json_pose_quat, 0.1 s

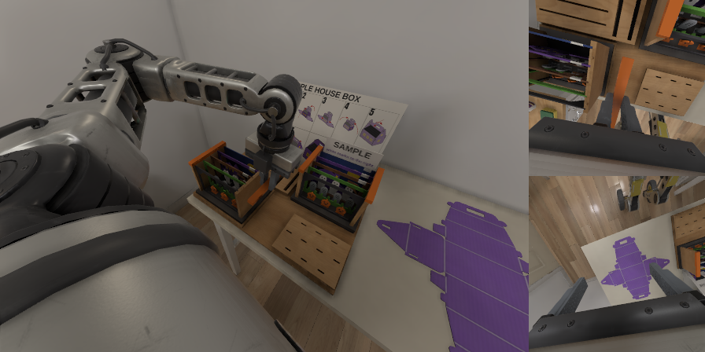R 342 -316 427, 0 0 -100, 0 100 0, 110. L 324 252 163, -1 10 -100, 12 -99 -10, 15. Base. Head 43 45. Camera 100 55 484, 52 48 -71, 68 -73 0
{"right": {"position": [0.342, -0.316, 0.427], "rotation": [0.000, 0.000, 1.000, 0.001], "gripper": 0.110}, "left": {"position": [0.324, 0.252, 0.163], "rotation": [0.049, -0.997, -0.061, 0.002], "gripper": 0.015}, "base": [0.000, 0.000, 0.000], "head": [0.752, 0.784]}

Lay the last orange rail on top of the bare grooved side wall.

{"left": {"position": [0.326, 0.289, 0.173], "rotation": [0.027, -0.998, -0.062, 0.001], "gripper": 0.000}}
